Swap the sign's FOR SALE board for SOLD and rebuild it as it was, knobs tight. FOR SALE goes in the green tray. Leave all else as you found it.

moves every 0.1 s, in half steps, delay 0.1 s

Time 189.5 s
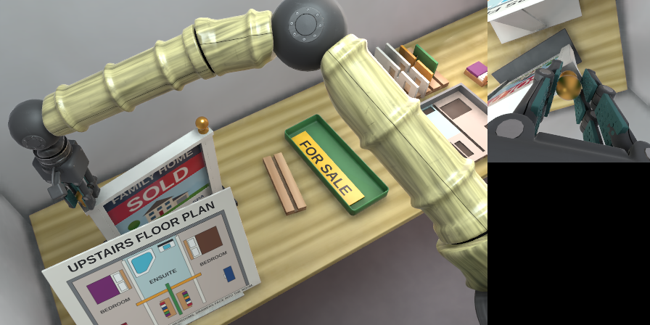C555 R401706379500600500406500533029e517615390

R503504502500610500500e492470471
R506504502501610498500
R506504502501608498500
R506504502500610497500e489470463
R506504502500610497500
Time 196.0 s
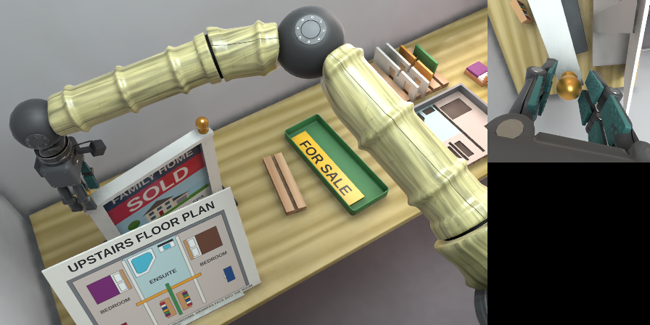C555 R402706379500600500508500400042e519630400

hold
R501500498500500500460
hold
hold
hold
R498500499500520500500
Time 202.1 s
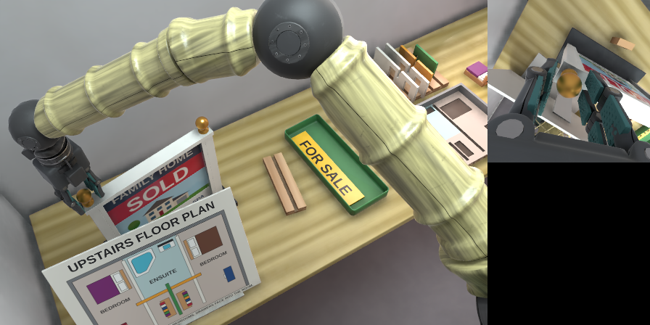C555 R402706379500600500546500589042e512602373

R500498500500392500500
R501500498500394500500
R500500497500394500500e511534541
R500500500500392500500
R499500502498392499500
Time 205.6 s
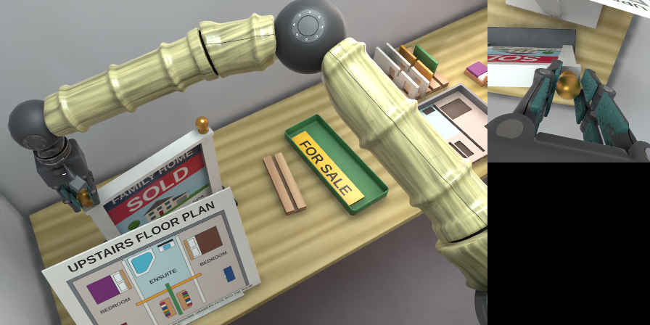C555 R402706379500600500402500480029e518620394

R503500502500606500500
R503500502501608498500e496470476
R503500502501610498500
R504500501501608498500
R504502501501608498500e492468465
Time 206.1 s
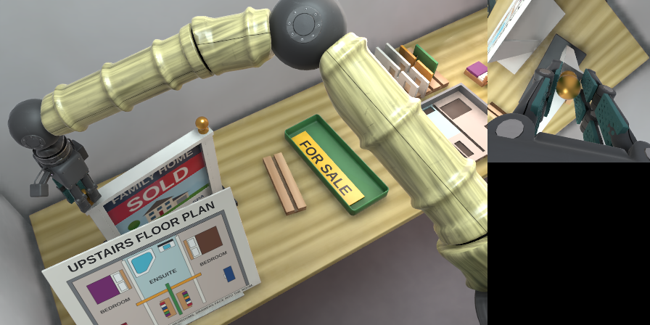C555 R401706379499600499432500574029e516612387

R504502501501608498500
R507502501501610498500e489470463
R506502499500608497500
R506502499500608497500
R507502498500608497500e484470452
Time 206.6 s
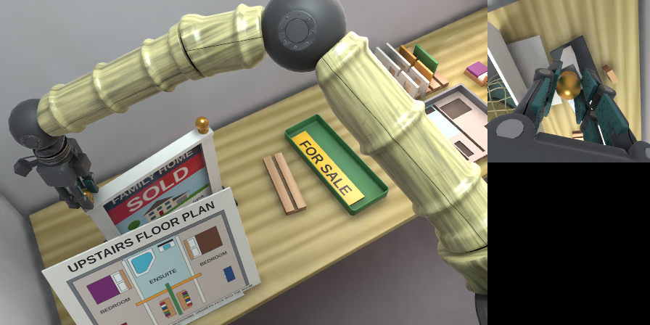C555 R401706379499600500529500596029e513603376

R507502498500608497500
R507502498500610497500e483474451
R505502497500608497500
R505502497500608497500
R505502497500610497500e479480440
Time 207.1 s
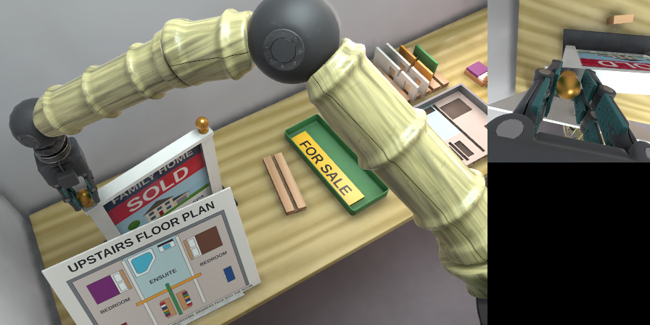C555 R401706380499600499597501524029e509596362

R504502495500610497500
R504502495501608498500e477486436
R504502495502608497500
R502502497501608496500
R501502496500610497500e473500438
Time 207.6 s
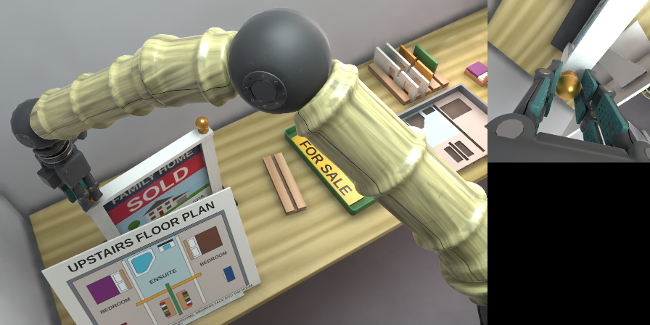C555 R402706379499600500570501428029e503592345

R501502496500608497500
R501502498500598497500
R500502497500578497500
R498502499498554499500
R500502500500528500500
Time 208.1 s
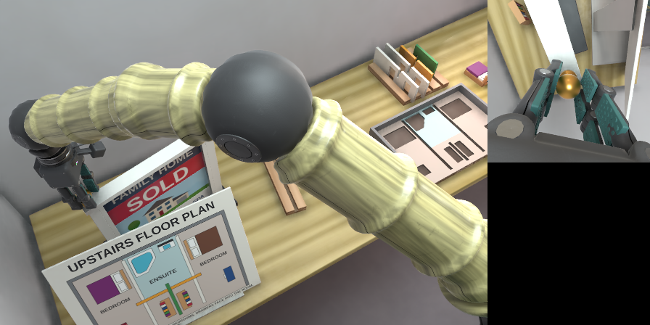C555 R401706379500600500498500400029e498593332

R503502500500510500500
hold
hold
R503502500500504500540
R503502500500504500540
R501500498500502500536
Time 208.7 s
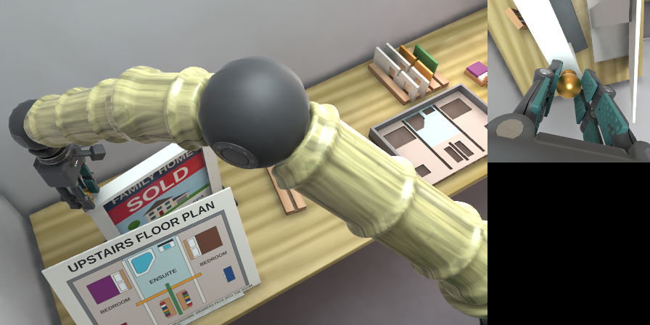C555 R401706379500600500494500400045e498593331

hold
hold
hold
R500492500
R500470500e510488503
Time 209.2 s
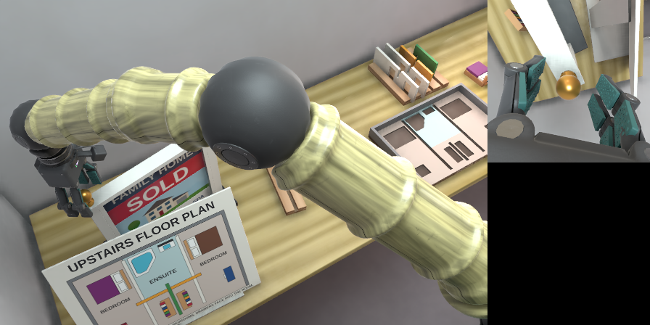C555 R402706379500600500493500400071e498593331

R503450500500496500500e518480504
R509434502500484500500e526472505
R523434503500470500500e537462511
R550446511500460500500
R573458517498452499500
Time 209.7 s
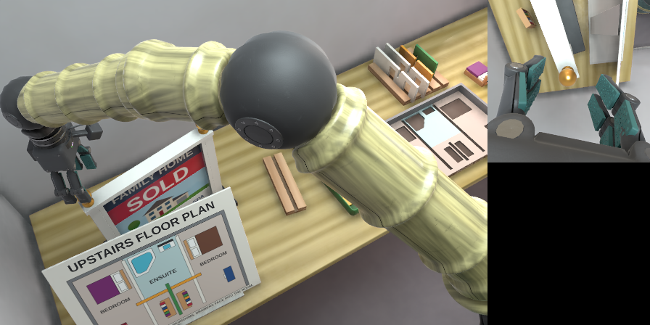C555 R407690380499600500514500401071e507584333

R586462520498446499500
R588462518500446500500
R583464517500448500500e586452540
R573468514498454499500e576462539
R557478512500466497500e556474529
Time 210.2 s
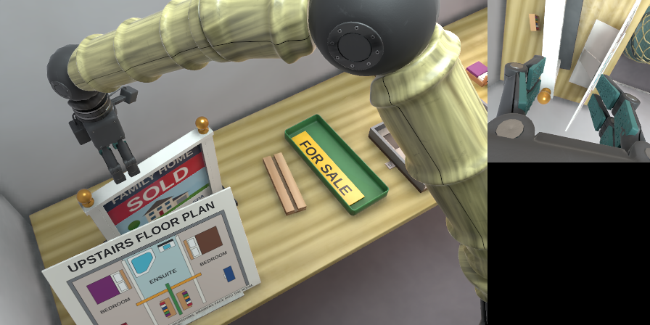C555 R430680385499600500559501419071e530569343

R535486507500478497500
R514494501
hold
hold
R500500500500500500500
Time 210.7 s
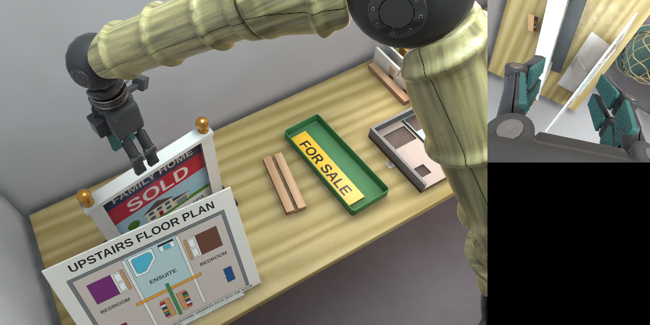C555 R435679386500600500567500426071e534567346

hold
hold
hold
hold
hold
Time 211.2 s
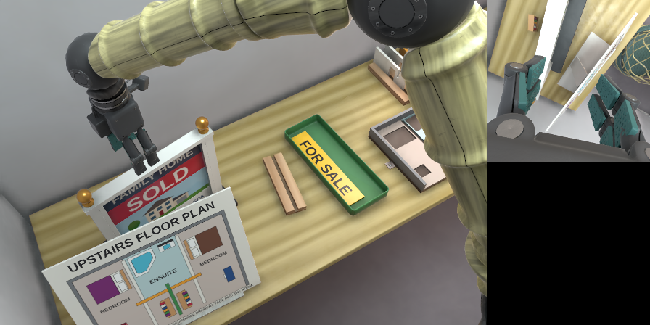C555 R435679386500600500567500426071e535567346

hold
hold
hold
hold
hold
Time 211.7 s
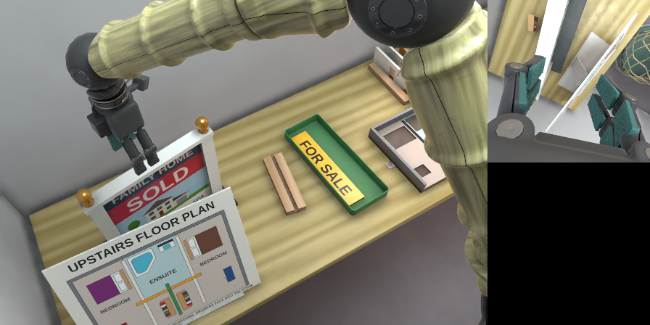C555 R435679386500600500567500426071e535567346

done
